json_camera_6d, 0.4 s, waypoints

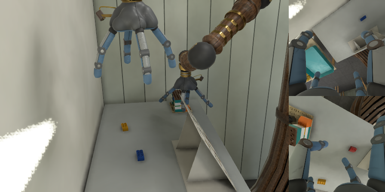R 235 55 1623, 4 93 37, -31 36 -88, 71, tips 0 -52 179, 143 0 160, 0 39 179, -146 0 157. L -24 -83 808, 5 93 37, -29 -34 90, 195, tips 0 110 179, 110 0 179, 0 -110 179, -110 0 179. Camera 769, -5 -93 -37
{"right": {"position": [0.235, 0.055, 1.623], "rotation": [0.948, 0.081, -0.307, -0.315, 0.365, -0.876], "gripper": 0.071, "thumb": [0.000, -0.052, 0.179], "index": [0.143, 0.000, 0.160], "middle": [0.000, 0.039, 0.179], "ring": [-0.146, 0.000, 0.157]}, "left": {"position": [-0.024, -0.083, 0.808], "rotation": [-0.957, 0.148, -0.248, -0.285, -0.339, 0.897], "gripper": 0.195, "thumb": [0.000, 0.110, 0.179], "index": [0.110, 0.000, 0.179], "middle": [0.000, -0.110, 0.179], "ring": [-0.110, 0.000, 0.179]}}

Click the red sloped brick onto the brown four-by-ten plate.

{"right": {"position": [0.242, 0.097, 1.578], "rotation": [0.997, -0.008, -0.080, -0.072, 0.369, -0.927], "gripper": 0.053, "thumb": [0.000, -0.041, 0.179], "index": [0.147, 0.000, 0.157], "middle": [0.000, 0.033, 0.178], "ring": [-0.146, -0.001, 0.157]}, "left": {"position": [-0.023, -0.083, 0.808], "rotation": [-0.957, 0.147, -0.248, -0.285, -0.340, 0.897], "gripper": 0.195, "thumb": [0.000, 0.110, 0.179], "index": [0.110, 0.000, 0.179], "middle": [0.000, -0.110, 0.179], "ring": [-0.110, 0.000, 0.179]}}
